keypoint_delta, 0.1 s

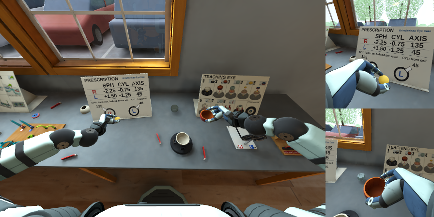R 229 438 336, -66 72 21, 30 0 95, 39, tips 13 7 105, 13 80 106, 5 38 54, -8 36 48. L -261 499 360, 52 67 53, 71 0 -71, 13, tips 13 -22 104, 13 -58 105, 5 -37 57, -8 -35 50. Base. Head 0 49. Camera 648, 0 75 66, 100 0 0

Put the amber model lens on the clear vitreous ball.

R482532490505499486482499460t500507500i500493501m500500500r500500500 L500500499491500510509500492t500496499i500504499m500500500r500500500 B500500500
